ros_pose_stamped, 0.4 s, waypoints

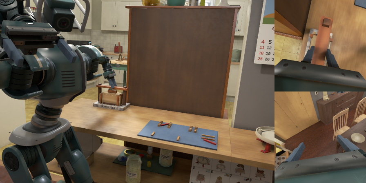R 325 -408 1271, 80 -34 -50, -40 -91 -2, 110. L -51 751 961, 41 0 -91, 1 -100 0, 39. Base. Camera 686 -831 1324, -32 92 -22, 94 34 5
right_pose: {position: {x: 0.3251, y: -0.4076, z: 1.2715}, orientation: {x: 0.845, y: -0.184, z: 0.492, w: 0.096}}
right_gripper: {position: 0.1100}
left_pose: {position: {x: -0.0513, y: 0.7509, z: 0.9613}, orientation: {x: 0.978, y: 0.006, z: 0.209, w: 0.001}}
left_gripper: {position: 0.0391}
base: {forward: 0.0000, left: 0.0000, turn_left: 0.000}

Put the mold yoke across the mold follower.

right_pose: {position: {x: 0.3251, y: -0.4078, z: 1.2714}, orientation: {x: 0.845, y: -0.184, z: 0.492, w: 0.096}}
left_pose: {position: {x: -0.0516, y: 0.7500, z: 0.9510}, orientation: {x: 0.978, y: 0.006, z: 0.210, w: 0.001}}
left_gripper: {position: 0.0292}
base: {forward: 0.0000, left: -0.0001, turn_left: 0.000}
